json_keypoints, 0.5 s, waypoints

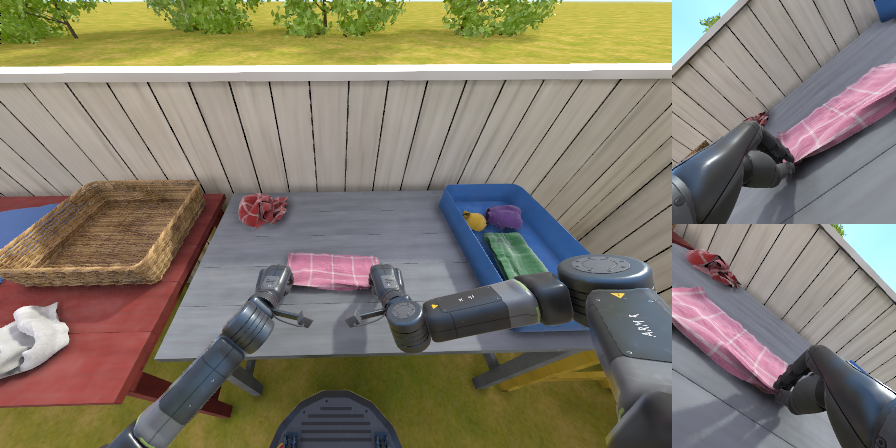R 423 -108 807, 38 3 -93, 92 7 38, 0, tips 12 39 125, 22 50 126, 5 55 127, -13 47 122, -28 49 110. L 422 137 806, 38 -3 -93, -92 6 -38, 0, tips 18 -43 124, 23 -56 127, 5 -46 123, -13 -47 121, -28 -49 109. Base. Head 0 43. Camera 94 0 1383, 70 0 -71, 0 -100 0
{"right": {"points": [378.0, -112.1, 918.1, 413.9, -109.2, 803.2, 432.4, -107.8, 810.8], "thumb": [12.1, 39.4, 124.8], "index": [22.0, 50.2, 125.7], "middle": [4.5, 54.7, 127.2], "ring": [-12.6, 47.0, 121.8], "little": [-28.0, 49.3, 109.6]}, "left": {"points": [376.6, 140.2, 917.3, 412.7, 137.5, 802.4, 431.1, 136.4, 810.0], "thumb": [17.9, -43.3, 124.4], "index": [22.6, -55.9, 127.2], "middle": [4.7, -46.1, 123.4], "ring": [-12.6, -47.2, 121.5], "little": [-27.6, -49.3, 109.4]}, "base": [0.0, 0.0, 0.000], "head": [0.000, 0.750]}

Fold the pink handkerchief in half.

{"right": {"points": [371.8, -112.7, 920.7, 388.9, -111.2, 798.1, 445.0, -107.0, 821.0], "thumb": [15.3, 15.6, 124.2], "index": [21.0, 75.2, 125.2], "middle": [4.2, 74.8, 125.0], "ring": [-12.8, 70.9, 122.0], "little": [-28.4, 75.0, 109.8]}, "left": {"points": [369.8, 140.7, 920.4, 387.0, 139.3, 797.9, 443.1, 135.8, 820.8], "thumb": [14.7, -16.6, 124.4], "index": [21.0, -76.4, 125.4], "middle": [4.1, -77.0, 125.4], "ring": [-13.2, -74.8, 122.0], "little": [-28.5, -73.9, 109.5]}, "base": [0.0, 0.1, 0.000]}
